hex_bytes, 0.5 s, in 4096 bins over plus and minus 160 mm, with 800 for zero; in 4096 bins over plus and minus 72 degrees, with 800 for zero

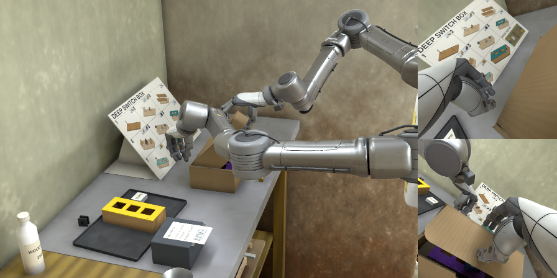R 55 720 1609, -39 91 12, -87 -40 27, 52, tips 13 17 134, 25 85 135, 7 85 135, -12 85 131. L -118 810 1578, 4 99 9, 61 5 -79, 6, tips 16 -37 134, 25 -60 135, 7 -60 135, -11 -56 132. Base. Camera 1803, -2 43 90, 100 4 0

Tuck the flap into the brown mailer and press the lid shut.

7F080C8658057FC80F7E58008008008008008008008008008008008009E478E91D7A6805922FFF80B7BC803801821801800822801800800800800800800
